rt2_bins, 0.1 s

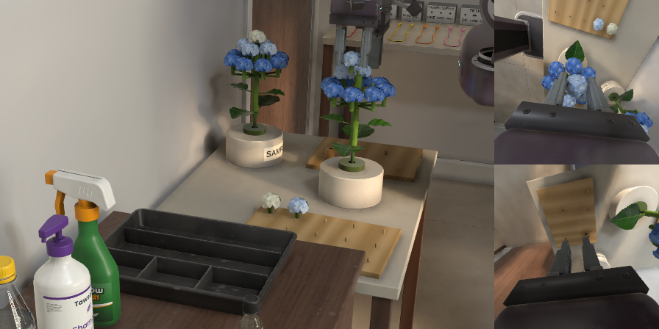R 356 -211 979, -1 0 -100, 0 100 0, 25. L 363 53 1046, 0 0 -100, 100 0 0, 39. Base. Camera 88 1640 1446, 28 -89 -37, -95 -30 2

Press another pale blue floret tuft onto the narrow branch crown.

0 128 128 128 128 128 128 188 127 125 126 128 128 128 255 128 128 128
